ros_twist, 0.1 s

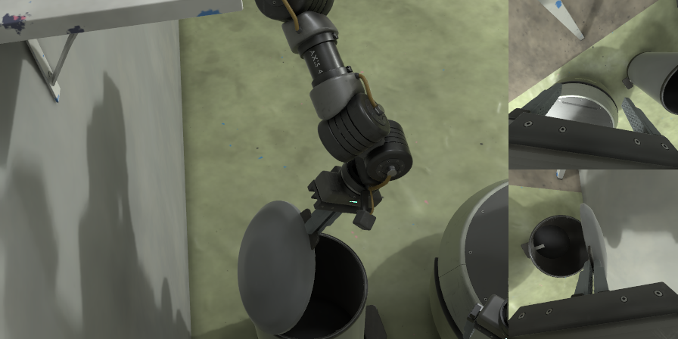R 405 -381 576, 44 -34 -83, 66 -51 56, 5. L 386 -22 507, 0 0 -100, 0 -100 0, 110. Camera 875 -9 1586, -40 -43 -81, -63 77 -9

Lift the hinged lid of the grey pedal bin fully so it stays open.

right_twist: {linear: {x: 0.158, y: -0.122, z: 0.081}, angular: {x: 0.39, y: 0.17, z: 0.04}}
right_gripper: {position: 0.006}
left_twist: {linear: {x: 0.000, y: 0.000, z: 0.000}, angular: {x: 0.00, y: 0.00, z: 0.00}}
left_gripper: {position: 0.110}
